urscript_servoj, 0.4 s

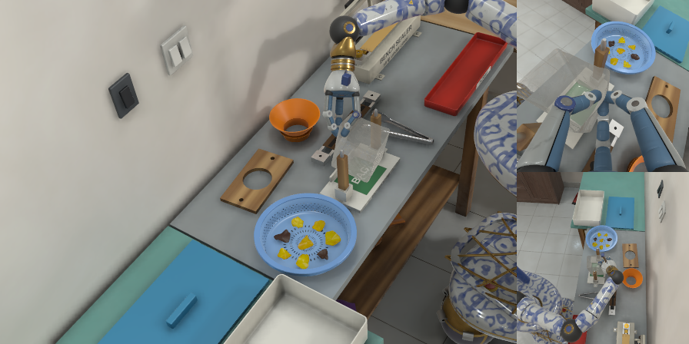R joints 9 83 90 87 139 -63 -135, 377 432 149, -49 57 -66, 85 46 -24, 2, tips 0 -11 147, 6 4 147, -8 5 147. Torso joints 491. Base. Camera -562 1265 1330, 59 -37 -72, -62 -77 -12
servoj([0.1630, 1.4539, 1.5664, 1.5177, 2.4271, -1.1081, -2.3619])
rq_move(251)
set_thumb([0.000, -0.011, 0.147])
set_index([0.006, 0.004, 0.147])
set_middle([-0.008, 0.005, 0.147])
set_torso([0.491])
set_base([0.000, 0.000, 0.0000])

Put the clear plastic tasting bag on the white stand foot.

servoj([0.0991, 1.5377, 1.5386, 1.4055, 2.4672, -1.2290, -2.4262])
rq_move(255)
set_thumb([0.000, -0.009, 0.147])
set_index([0.004, 0.003, 0.146])
set_middle([-0.006, 0.004, 0.145])
set_base([0.000, 0.000, 0.0002])
